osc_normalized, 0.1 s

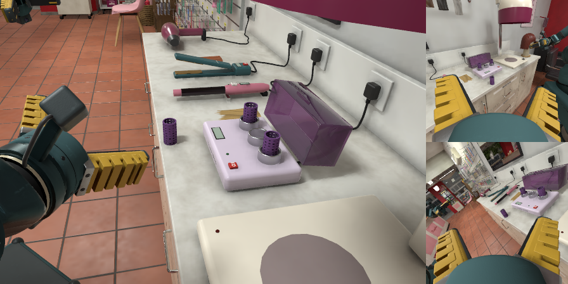R 177 -427 1106, 93 34 -14, 26 -88 -39, 87. L 460 98 1142, 2 -100 -7, -98 -1 -18, 87. Camera -20 -707 1304, 72 43 -54, 53 -85 3

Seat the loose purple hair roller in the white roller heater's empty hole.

[0.143, 0.025, -0.040, -0.043, 0.093, 0.002, -0.79, 0.000, 0.000, 0.000, 0.000, 0.000, 0.000, -1.00]
